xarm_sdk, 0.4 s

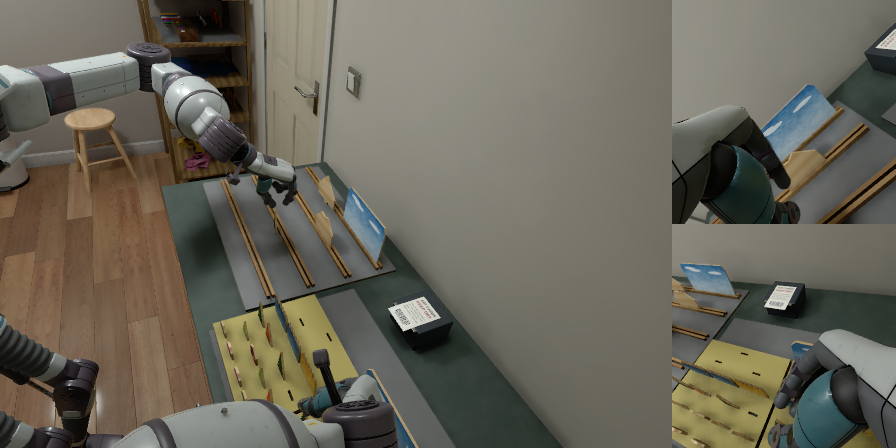R 747 -278 229, -53 39 -75, 82 45 -34, 19, tips 21 38 153, 30 78 154, 6 78 154. L 679 309 218, 7 20 -98, -97 -24 -11, 7, tips 22 -38 152, 24 -75 154, 9 -54 92. Base. Camera 685 -618 881, 13 77 -62, 99 -10 9
right.set_servo_cartesian([747.3, -277.8, 228.9, -155.6, -34.0, 104.7])
right.set_gripper_position(139)
right.move_thumb(21.4, 38.1, 153.1)
right.move_index(29.7, 78.1, 154.4)
right.move_middle(6.0, 77.9, 154.3)
left.set_servo_cartesian([678.5, 309.5, 218.0, -173.3, 9.9, -75.1])
left.set_gripper_position(48)
left.move_thumb(21.7, -37.6, 152.4)
left.move_index(24.1, -75.0, 153.7)
left.move_middle(8.7, -54.5, 92.2)
base.move(0.0, 0.0, 0.0)

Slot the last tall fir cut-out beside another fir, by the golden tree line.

right.set_servo_cartesian([747.4, -278.1, 229.0, -155.5, -33.9, 104.7])
right.set_gripper_position(138)
right.move_thumb(21.5, 38.3, 153.7)
right.move_index(29.7, 77.8, 154.1)
right.move_middle(6.0, 78.3, 155.0)
left.set_servo_cartesian([662.5, 408.8, 162.8, -173.4, 10.0, -76.4])
left.set_gripper_position(26)
left.move_thumb(21.7, -37.7, 153.0)
left.move_index(23.8, -77.8, 154.3)
left.move_middle(8.4, -54.3, 93.6)
base.move(0.0, -0.1, 0.0)
